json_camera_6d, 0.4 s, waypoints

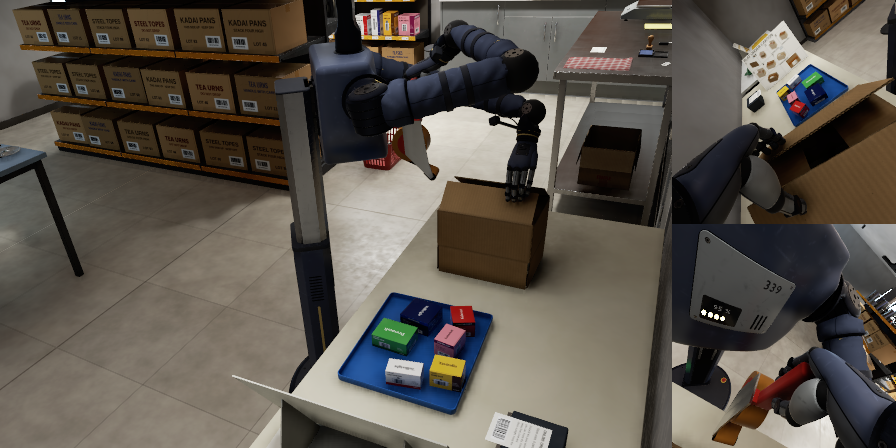R 234 -354 1631, 5 85 52, -88 -21 43, 17, tips 15 31 124, 24 62 125, 6 65 125, -10 43 56, -22 41 51. L 511 -99 1611, 9 86 49, 45 -48 75, 84, tips 15 1 125, 21 -97 126, 4 -98 125, -13 -94 122, -28 -94 107. Base. Camera 1786, -9 -87 -49
{"right": {"position": [0.234, -0.354, 1.631], "rotation": [-0.481, 0.472, -0.738, -0.875, -0.215, 0.433], "gripper": 0.017, "thumb": [0.015, 0.031, 0.124], "index": [0.024, 0.062, 0.125], "middle": [0.006, 0.065, 0.125], "ring": [-0.010, 0.043, 0.056], "little": [-0.022, 0.041, 0.051]}, "left": {"position": [0.511, -0.099, 1.611], "rotation": [-0.887, -0.156, 0.434, 0.453, -0.477, 0.753], "gripper": 0.084, "thumb": [0.015, 0.001, 0.125], "index": [0.021, -0.097, 0.126], "middle": [0.004, -0.098, 0.125], "ring": [-0.013, -0.094, 0.122], "little": [-0.028, -0.094, 0.107]}, "base": [0.000, 0.000, 0.000]}

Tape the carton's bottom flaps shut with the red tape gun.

{"right": {"position": [0.233, -0.355, 1.630], "rotation": [-0.492, 0.477, -0.729, -0.869, -0.220, 0.443], "gripper": 0.003, "thumb": [0.015, 0.048, 0.118], "index": [0.022, 0.053, 0.122], "middle": [0.006, 0.055, 0.121], "ring": [-0.010, 0.044, 0.055], "little": [-0.021, 0.041, 0.051]}, "left": {"position": [0.514, -0.068, 1.628], "rotation": [-0.887, -0.158, 0.434, 0.453, -0.478, 0.752], "gripper": 0.065, "thumb": [0.015, -0.011, 0.125], "index": [0.021, -0.088, 0.126], "middle": [0.004, -0.090, 0.125], "ring": [-0.013, -0.090, 0.122], "little": [-0.028, -0.091, 0.109]}, "base": [0.000, 0.000, 0.000]}
